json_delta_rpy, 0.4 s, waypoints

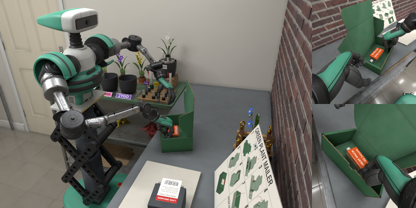R 509 -47 905, 3 1 -100, 77 63 3, 0, tips 15 53 116, 24 50 126, 4 44 123, -12 49 120, -28 53 109. L 430 164 990, -7 -42 -90, -97 24 -3, 51, tips 15 -14 125, 21 -80 126, 4 -80 125, -12 -81 121, -28 -83 110. Base. Camera 869 -1102 1650, -32 83 -45, 94 34 -4

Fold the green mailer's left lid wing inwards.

{"right": {"position": {"x": 0.4, "y": -0.1, "z": 2.9}, "rotation": {"roll": 0.1, "pitch": 0.5, "yaw": 0.0}, "thumb": {"thumb_x": -3.0, "thumb_y": -14.9, "thumb_z": 2.7}, "index": {"index_x": 0.3, "index_y": 2.4, "index_z": 0.5}, "middle": {"middle_x": -1.3, "middle_y": 6.8, "middle_z": 3.0}, "ring": {"ring_x": -0.8, "ring_y": 3.2, "ring_z": 1.1}, "little": {"little_x": 0.0, "little_y": 1.5, "little_z": 0.0}}, "left": {"position": {"x": -0.1, "y": 0.1, "z": -0.6}, "grip": 0.54, "thumb": {"thumb_x": 0.0, "thumb_y": 0.1, "thumb_z": 0.0}, "index": {"index_x": 0.0, "index_y": -0.1, "index_z": 0.0}, "middle": {"middle_x": 0.0, "middle_y": -0.1, "middle_z": 0.0}, "ring": {"ring_x": 0.0, "ring_y": -0.2, "ring_z": 0.0}, "little": {"little_x": 0.0, "little_y": -0.7, "little_z": -0.1}}, "base": {"forward": 0.1, "left": 0.0, "turn_left": 0.0}}
